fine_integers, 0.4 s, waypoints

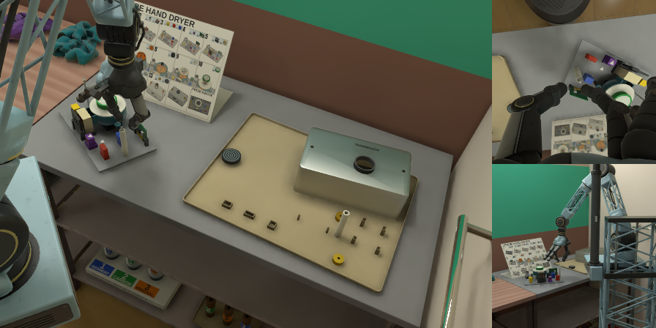R 400 376 1003, -2 4 -100, -50 86 5, 24, tips 0 -25 176, 30 125 157, 0 23 178, -30 122 160. Base. Camera 196 -561 1823, 37 59 -72, 89 -44 9
39998,37590,100284,8101,-30221,-764,2420,0,-2466,17591,3034,12469,15656,0,2284,17807,-3034,12178,15963,0,0,0

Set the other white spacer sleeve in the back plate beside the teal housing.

49722,26501,100696,7881,-30216,-704,2459,0,-2500,17587,3034,12423,15677,0,2298,17801,-3034,12553,15597,4,0,-2
